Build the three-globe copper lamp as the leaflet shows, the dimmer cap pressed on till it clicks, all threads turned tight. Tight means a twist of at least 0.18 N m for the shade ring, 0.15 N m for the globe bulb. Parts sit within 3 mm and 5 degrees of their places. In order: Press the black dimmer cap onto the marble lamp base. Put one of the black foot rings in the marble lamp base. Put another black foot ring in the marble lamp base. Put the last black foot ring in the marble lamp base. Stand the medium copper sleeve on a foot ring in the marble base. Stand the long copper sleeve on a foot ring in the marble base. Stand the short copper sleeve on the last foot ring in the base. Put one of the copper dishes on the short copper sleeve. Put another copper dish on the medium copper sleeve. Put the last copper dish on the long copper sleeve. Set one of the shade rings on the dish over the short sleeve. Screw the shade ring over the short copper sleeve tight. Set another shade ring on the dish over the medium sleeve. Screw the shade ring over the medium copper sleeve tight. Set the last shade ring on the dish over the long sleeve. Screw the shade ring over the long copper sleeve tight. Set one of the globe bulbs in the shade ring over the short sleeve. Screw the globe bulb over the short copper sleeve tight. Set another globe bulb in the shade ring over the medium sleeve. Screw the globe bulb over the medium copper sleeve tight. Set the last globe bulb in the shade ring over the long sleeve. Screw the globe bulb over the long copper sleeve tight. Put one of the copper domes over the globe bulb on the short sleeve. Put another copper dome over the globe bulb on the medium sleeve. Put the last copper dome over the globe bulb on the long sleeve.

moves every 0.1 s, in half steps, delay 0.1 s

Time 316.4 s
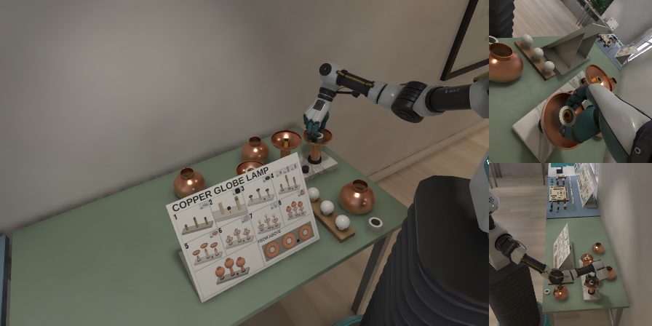C539 R563674502501600500429501429035t515519624i524569626m507569625r490540560l479540554e622617456

R504498500502590501500t503523494i498487496m499488496l500501498
R503498499500590500500
R501498498499584502500t502522495r500501499l500501499
R502498496500578500500
R502498496502576501500
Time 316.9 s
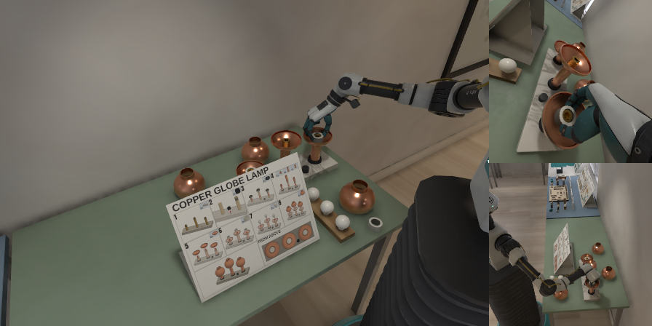C539 R563674502501600500400501491035t515520624i524570625m506569625r490541557l478541551e648615456

R502498496502576501500r499502499
R502496496502576501500
R501496498500576500500
R501498498500586500500
R501498498500600500500
